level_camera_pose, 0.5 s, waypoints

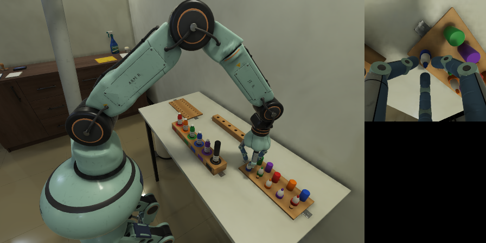R 267 546 489, -1 100 0, 70 1 -72, 24, tips 0 -20 146, 17 10 146, -17 10 146. Base. Camera 609, -1 58 82, 100 2 0
R567636372499600500570501428024t500500500i500500500m500500500 B500500500

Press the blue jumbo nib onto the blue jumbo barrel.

R567644372500600500570500428024t500501499
